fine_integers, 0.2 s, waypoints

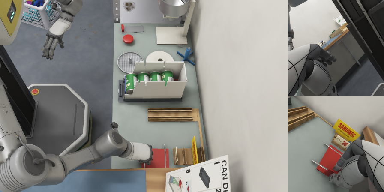R 573 -408 24, 6 0 -100, 100 -5 6, 0, tips 17 42 134, 17 60 135, 7 47 80, -11 44 71. L 173 87 89, -19 -41 -89, 36 82 -45, 104, tips 9 10 133, 25 -112 135, 7 -113 135, -11 -113 131. Base. Camera 508 -772 1188, 6 49 -87, 100 -3 5
57287,-40775,2388,22451,21371,730,0,1706,4157,13416,1745,5956,13533,683,4743,7960,-1086,4370,7107,17340,8745,8948,-6118,-28976,6852,10370,876,995,13308,2489,-11245,13485,651,-11272,13528,-1131,-11329,13128,0,0,0

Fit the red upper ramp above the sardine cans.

57306,-40739,2455,22451,21373,733,4,1906,6207,12620,2135,4011,12660,682,4736,7666,-1086,4367,6856,17333,8716,8960,-6113,-28965,6858,10370,877,991,13309,2490,-11246,13485,645,-11256,13531,-1138,-11328,13127,-9,10,1
